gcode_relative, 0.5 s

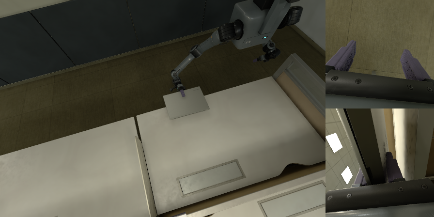R 182 -591 808, 100 -1 10, 10 0 -100, 28. L -43 310 751, -52 0 -85, 0 100 0, 94. Base. Camera 863 -855 2000, -46 4 -89, 25 96 -9

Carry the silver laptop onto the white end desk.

T1 G91 G1 X-2.7 Y81.1 Z-6.1 A-0.2 B0.4 C0.7 S0.0
M100 (base) 0.0 0.3 0.0
